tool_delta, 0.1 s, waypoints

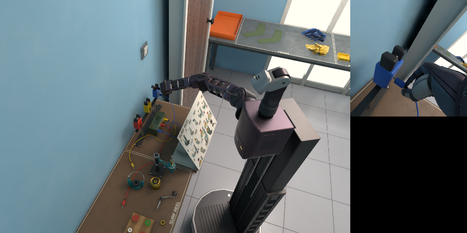R -55 1205 1274, -20 98 7, 33 0 94, 1, tips 13 29 104, 13 50 105, 6 37 62, -8 34 55, -18 33 50. Base. Camera 1373, 1 74 67, 100 -2 0

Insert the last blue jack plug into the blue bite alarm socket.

R500501500500500499501t500497500i499503500r500500501l500500500
